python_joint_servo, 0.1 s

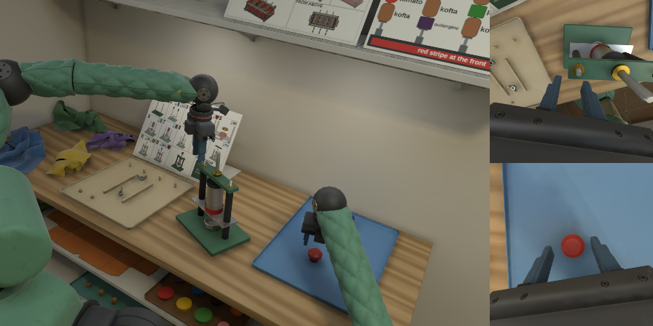R joints -4 76 31 121 80 -102 -150, 577 -627 69, 34 -4 -94, -13 -99 0, 60. L joints 128 5 -102 83 -52 88 19, 683 -226 248, 0 1 -100, -81 -58 0, 32. Torso joints 383. Base. Camera -399 -463 843, 87 7 -48, 14 -98 11
right.servo_j([-0.069, 1.335, 0.540, 2.104, 1.390, -1.786, -2.616])
right.gripper.move(0.060)
left.servo_j([2.234, 0.083, -1.785, 1.447, -0.901, 1.528, 0.327])
left.gripper.move(0.032)
torso.move(0.383)
base.move(0.000, 0.000, 0.000)

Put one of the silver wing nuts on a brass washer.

right.servo_j([-0.069, 1.337, 0.538, 2.102, 1.391, -1.784, -2.616])
left.servo_j([2.217, 0.158, -1.788, 1.499, -0.931, 1.535, 0.228])
